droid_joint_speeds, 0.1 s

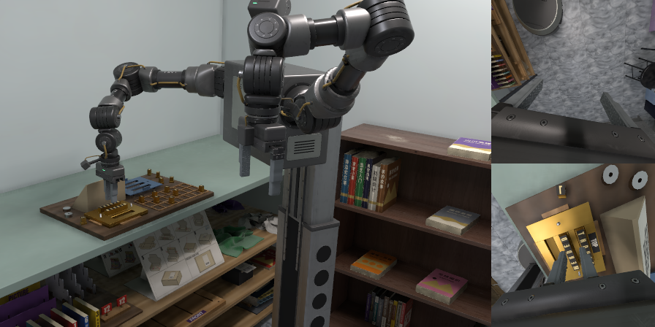R joints 89 48 -114 105 -66 -7 -52, 474 -348 87, 1 0 -100, 31 -95 0, 25. L joints -9 129 13 113 -74 36 126, 384 506 419, 0 0 -100, 0 100 0, 110. Torso joints 842. Base. Camera 888 1362 762, -46 -84 -30, -88 47 4

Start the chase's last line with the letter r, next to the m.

[-0.08, 0.66, 0.05, 0.39, -0.09, -0.13, 1.23, 0.78, -0.03, -0.01, -0.02, -0.06, 0.01, -0.01, -0.06, 0.00, 0.000, 0.000, 0.000, 0.00]
